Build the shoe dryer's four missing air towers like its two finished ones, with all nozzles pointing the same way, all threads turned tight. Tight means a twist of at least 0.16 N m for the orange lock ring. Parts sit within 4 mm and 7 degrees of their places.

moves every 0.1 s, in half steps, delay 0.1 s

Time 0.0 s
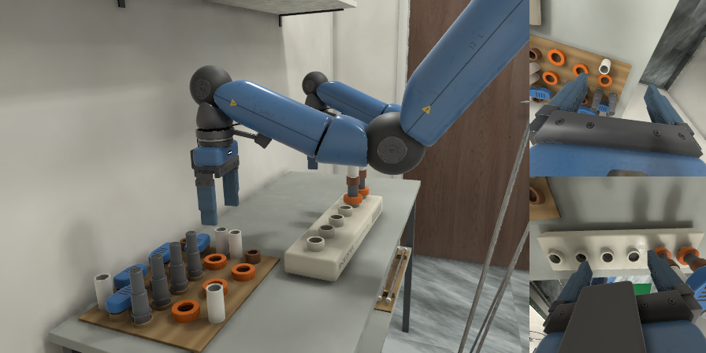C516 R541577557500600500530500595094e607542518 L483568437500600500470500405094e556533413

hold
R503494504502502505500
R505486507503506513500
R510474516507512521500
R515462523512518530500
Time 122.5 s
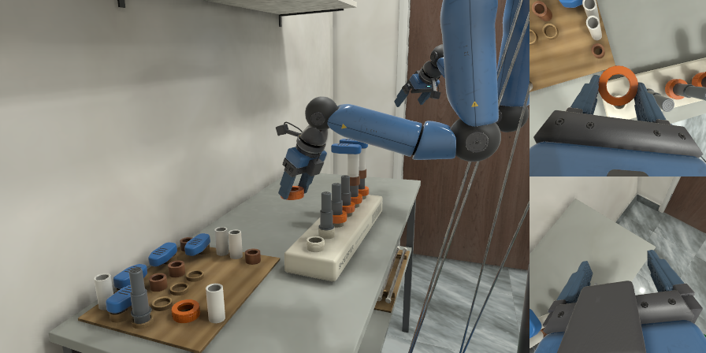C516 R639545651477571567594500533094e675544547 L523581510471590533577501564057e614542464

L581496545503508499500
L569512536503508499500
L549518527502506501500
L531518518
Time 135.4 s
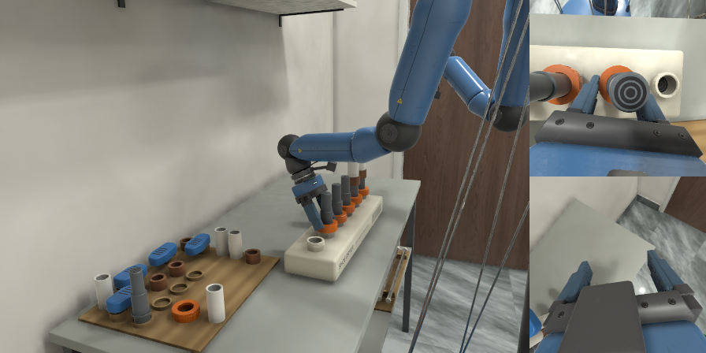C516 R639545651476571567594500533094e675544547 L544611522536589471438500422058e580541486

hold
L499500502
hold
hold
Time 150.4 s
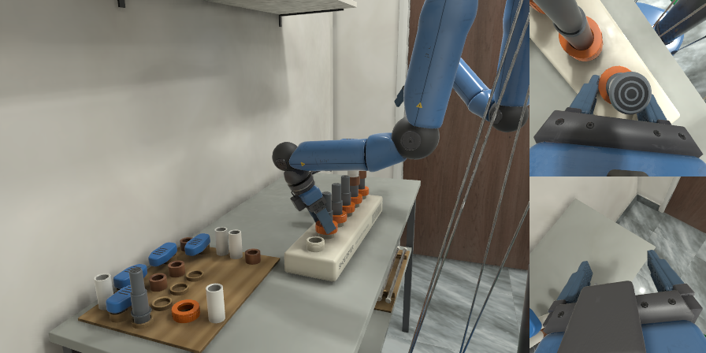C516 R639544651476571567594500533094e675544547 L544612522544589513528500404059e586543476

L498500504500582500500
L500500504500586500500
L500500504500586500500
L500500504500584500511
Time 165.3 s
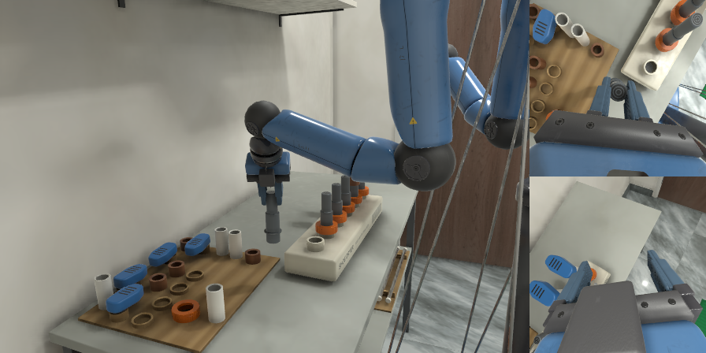C516 R624545602486571569598500520094e646544494 L510580490505590544599500489025e572543419

L588510548
L577516543
L556518532
L534516521
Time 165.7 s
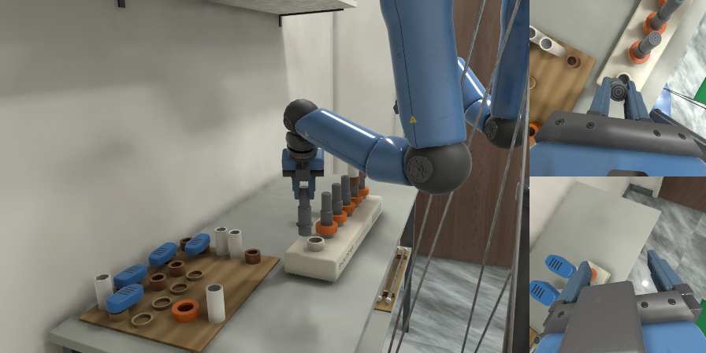C516 R624545602486571569598500520094e646544494 L529582501505589545599500489025e572541409

L517510511
hold
hold
hold
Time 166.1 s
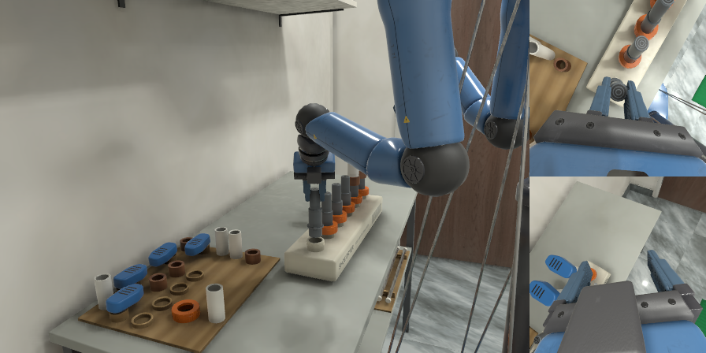C516 R624545602486571569598500520094e646544494 L534584503505589545599500489025e570541408

hold
L499508502
L500516504
L501518503
L500518500
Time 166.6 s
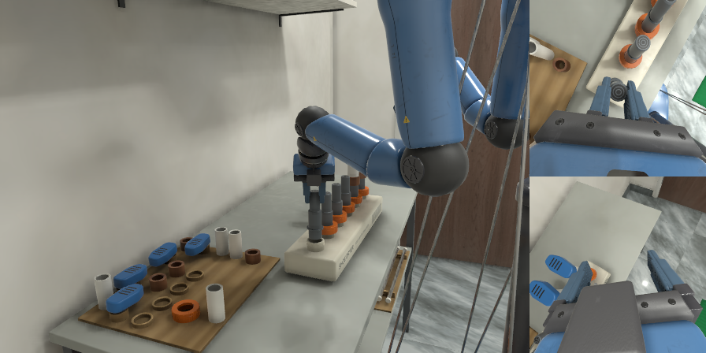C516 R624545602486571569598500520094e646544494 L534586504505589545599500489025e570541408

L500522500
L500526500
L500526500
L500518500
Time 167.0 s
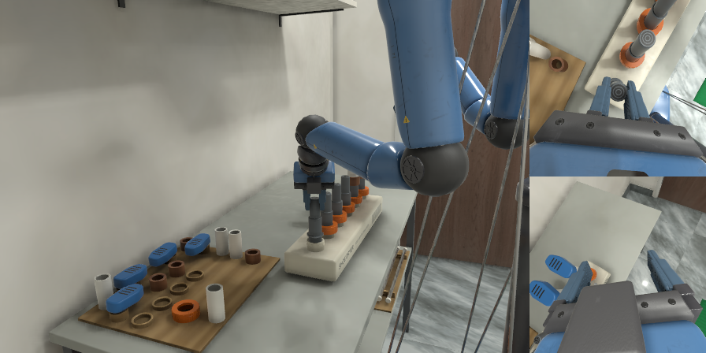C516 R624545602486571569598500520094e646544494 L534591504505589545599500489025e570541408

L500510500
hold
hold
L500502500500500500512
hold
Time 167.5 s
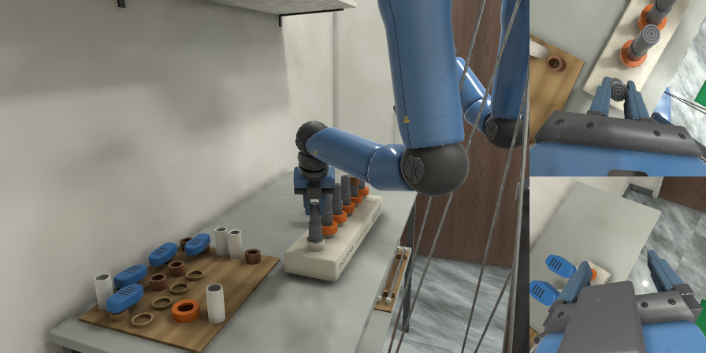C516 R624544602486571569598500520094e646544494 L534594504505589545599500489025e570541408

hold
hold
hold
hold
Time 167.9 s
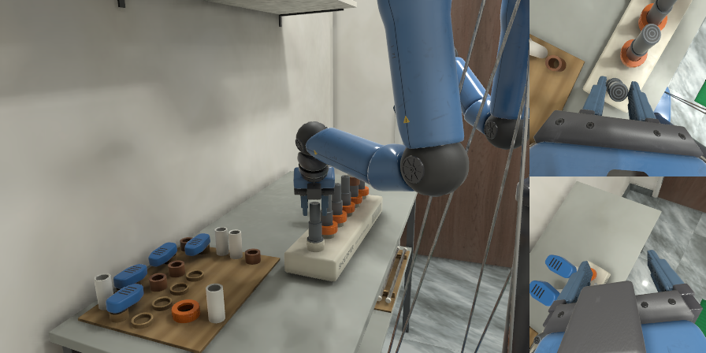C516 R624545602486571569598500520094e646544494 L534594504505589545599500489037e570541408

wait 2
L498482499
L498462499
L496440496
L488428492
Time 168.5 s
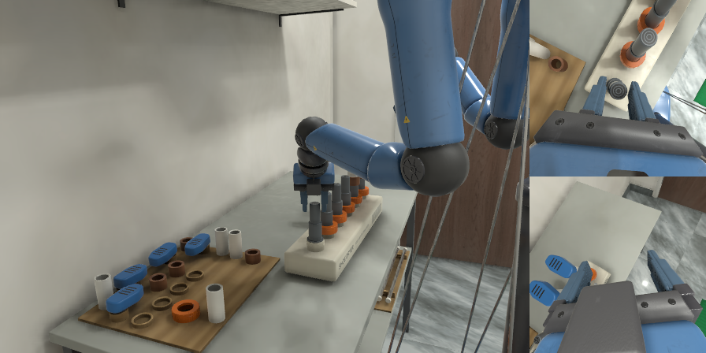C516 R624545602486571569598500520094e646544494 L534590504505589545599500489037e570541408

L477438484501502498500
L467456477
L451482469500502500500
L436506462
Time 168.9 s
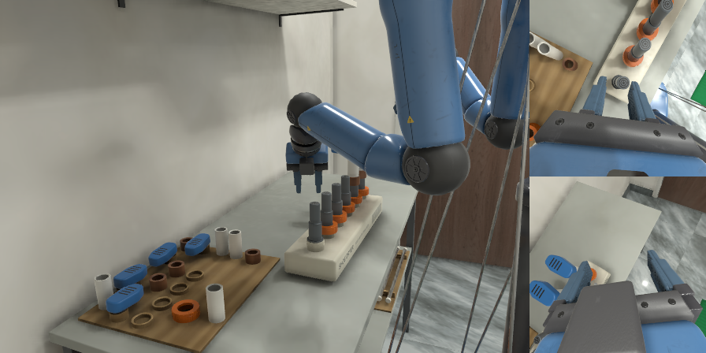C516 R624545602486571569598500520094e646544494 L530578501506589545599499488037e572541410

L423522462500502500500
L413532464499504502500
L407538467497504501500
L408538470498504499528
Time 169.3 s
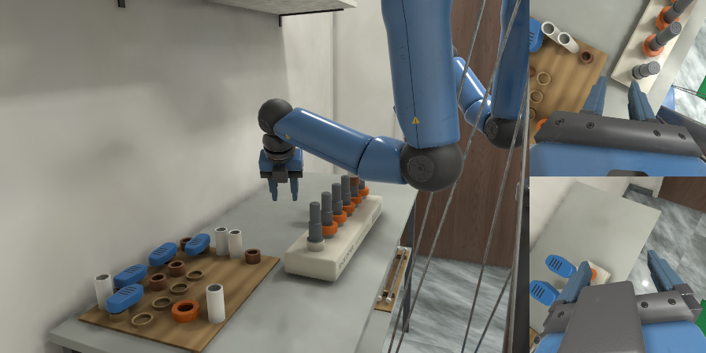C516 R624545602486571569598500520094e646544494 L515580493507589546599499486037e572542418

L411542467500504500500
L417546461
L419548455499502502500
L420548454
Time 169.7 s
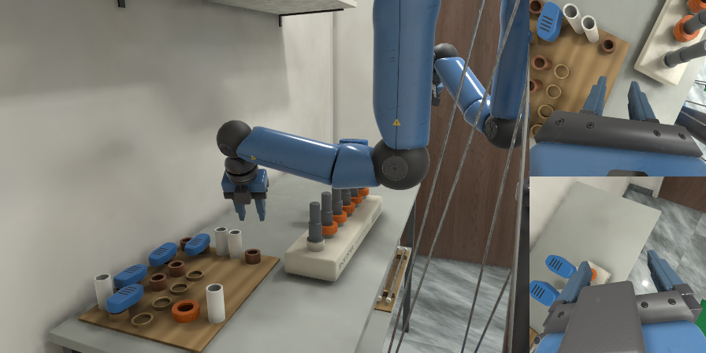C516 R624545602486571569598500520094e646544494 L495589486509589545598499483037e561544427

L420546454499502502500
L418544453
L419542451497502501500
L422542450497502501500
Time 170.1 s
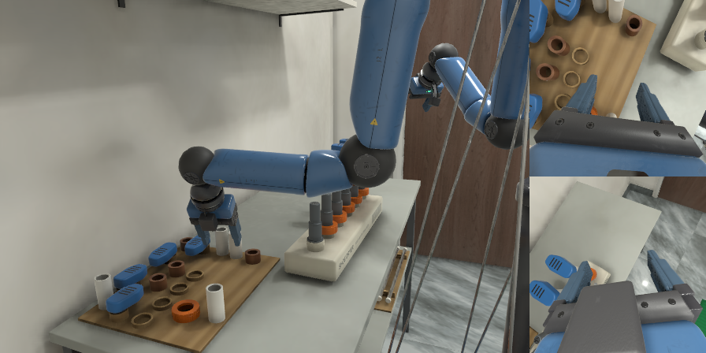C516 R624545602486571569598500520094e646544494 L475601475509589545598499481065e548543431

L426546447499502502500
L435550443499502502500
L457550443499502502500
L482548446500502500500
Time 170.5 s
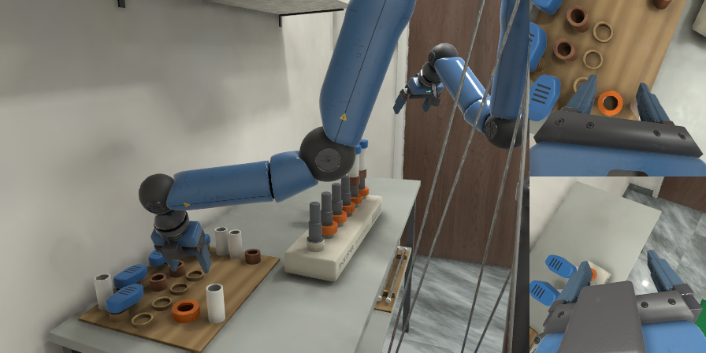C516 R624545602486571569598500520094e646544494 L461610465510589545598499479065e530539430

L500538460
L508524475497500501500
L508512488
hold
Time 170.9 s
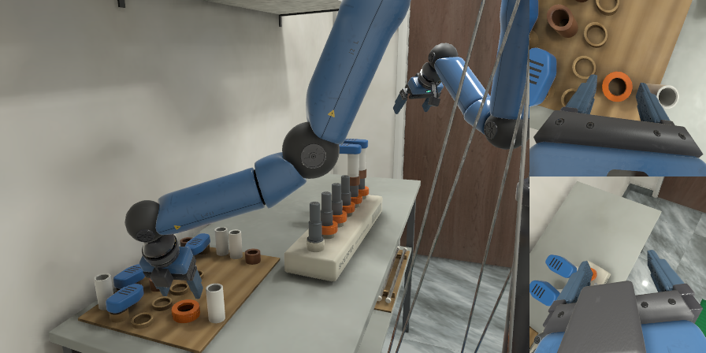C516 R624544602486571569598500520094e646544494 L457619454511589545598500478065e525538428

hold
hold
L498518499
L498538499
